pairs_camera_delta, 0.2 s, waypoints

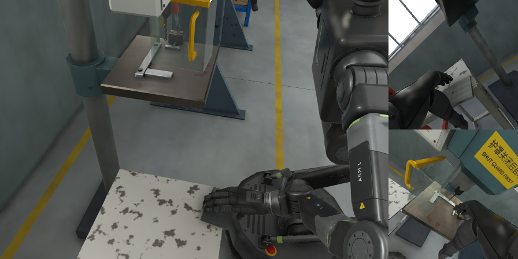R 101 -331 802, -5 73 68, -98 -16 11, 96, tips 15 -12 123, 21 106 124, 4 106 125, -13 107 122, -28 104 102. L 86 229 890, -53 55 64, 83 50 25, 96, tips 15 12 123, 21 -106 124, 4 -106 125, -13 -107 122, -28 -104 102. Camera 1420, 5 -73 -68

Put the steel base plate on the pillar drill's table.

R: position x=+0 y=+0 z=+0 | L: position x=+0 y=+0 z=+0 rotation rx=+0.3 ry=-0.1 rz=+0.1 thumb thumb_x=+0 thumb_y=-1 thumb_z=+0 index index_x=+0 index_y=+0 index_z=+0 middle middle_x=+0 middle_y=+0 middle_z=+0 ring ring_x=+0 ring_y=+0 ring_z=+0 little little_x=+0 little_y=+0 little_z=+0
